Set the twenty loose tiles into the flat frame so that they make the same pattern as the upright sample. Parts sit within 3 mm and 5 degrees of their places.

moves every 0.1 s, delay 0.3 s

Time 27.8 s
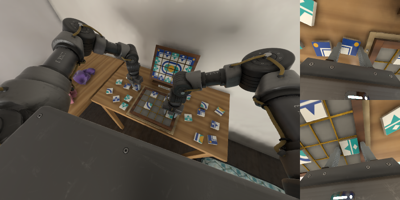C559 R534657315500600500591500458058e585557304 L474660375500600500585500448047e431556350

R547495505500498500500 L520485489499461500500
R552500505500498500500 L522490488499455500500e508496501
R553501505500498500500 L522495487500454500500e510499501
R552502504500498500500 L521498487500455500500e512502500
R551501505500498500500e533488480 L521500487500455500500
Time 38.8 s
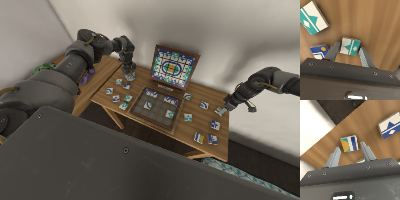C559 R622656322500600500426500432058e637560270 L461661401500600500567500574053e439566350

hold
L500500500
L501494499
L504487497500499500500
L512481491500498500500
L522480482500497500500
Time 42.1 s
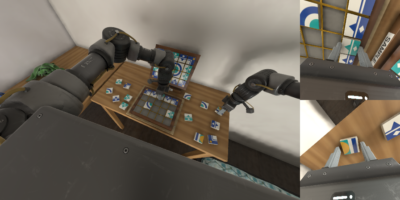C559 R622660322500600500426500432058e636562271 L521657350500600500543500590047e466563346

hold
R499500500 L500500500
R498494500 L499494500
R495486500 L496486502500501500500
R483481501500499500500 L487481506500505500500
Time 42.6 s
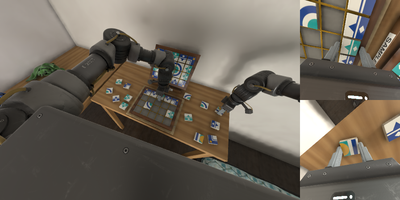C559 R622661322500600500426500432047e636562272 L521657350500600500543500590058e466563346

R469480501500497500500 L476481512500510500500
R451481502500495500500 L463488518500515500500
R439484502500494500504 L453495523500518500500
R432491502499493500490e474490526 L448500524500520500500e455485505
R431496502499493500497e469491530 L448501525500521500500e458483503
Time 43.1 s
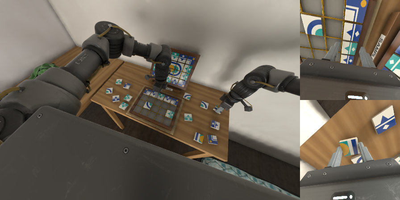C559 R610652323500600500429500430048e634558274 L513649354500600500554500584058e457557349

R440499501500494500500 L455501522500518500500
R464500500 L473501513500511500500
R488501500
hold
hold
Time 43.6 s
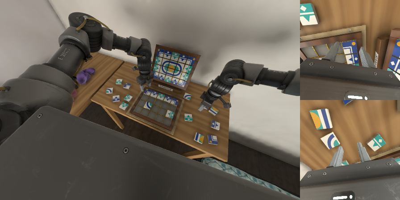C559 R582649323501600500436501423041e623557286 L491649365500600500576500565058e440553350

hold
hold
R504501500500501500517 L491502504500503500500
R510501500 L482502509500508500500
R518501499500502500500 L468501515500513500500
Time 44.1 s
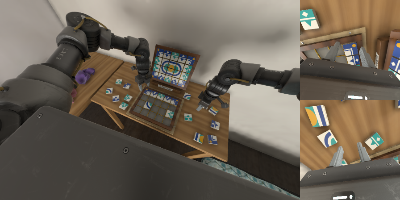C559 R581650324500600500436500423041e622557286 L491649365500600500577500564058e439553350

R522501499500503500500 L459501520500517500500
R525501499500504500500 L450501524500519500500
R527501500500504500500 L447501526500521500500
R530501500500504500500 L444501526500522500500e467488493
R530501500500504500500 L444502527500523500500e467492492
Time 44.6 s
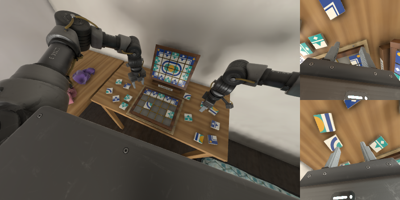C559 R590650323500600500433500426058e627557282 L475650373500600500589500545058e427551350

R530505499500505500500 L445505527500523500500e470499493
R528509499500504499500 L446510526500522500500e473509493
R524511500500503499500 L454512522501518500500e480509494
R519513500500503500500 L463513517500515500500e486510497
R513510500 L477509512501510500500e492505498
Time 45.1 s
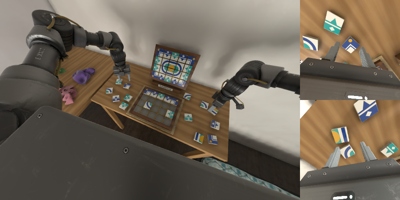C559 R604651323500600500428500431058e633557276 L447651386500600500600500509058e413552346

R508510499 L486509507500506500500e496506500
R503506500 L494506503
R501504500
hold
hold
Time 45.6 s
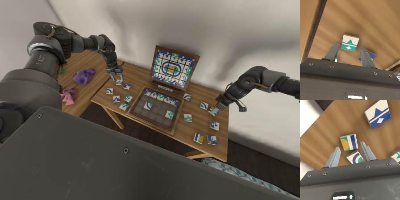C559 R610656323500600500426500433058e634560274 L436656392500600499600499492058e409557346

hold
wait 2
L501502500
R501501500
hold
hold
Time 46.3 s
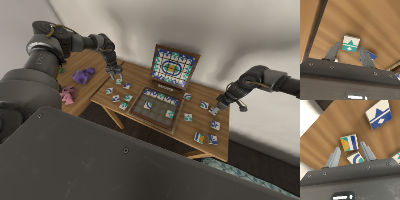C559 R610655323500600500426500433058e634560274 L436656392500600499600499493058e409557345

hold
R500507499
R500512499
R500515499
R500512500
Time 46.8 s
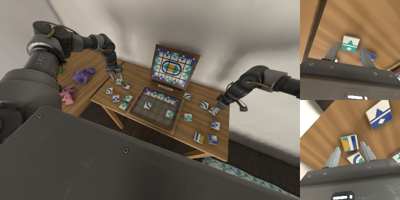C559 R611656323500600500426500433058e634560274 L436656392500600499600499493058e409557345

R500509500
R500506500500500500483
hold
hold
hold
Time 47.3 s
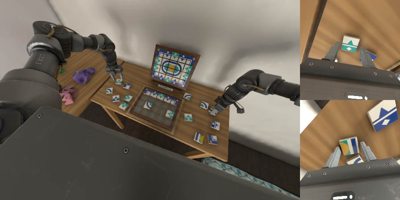C559 R611661323500600500426500433058e634564275 L436656392500600499600499493058e409557345

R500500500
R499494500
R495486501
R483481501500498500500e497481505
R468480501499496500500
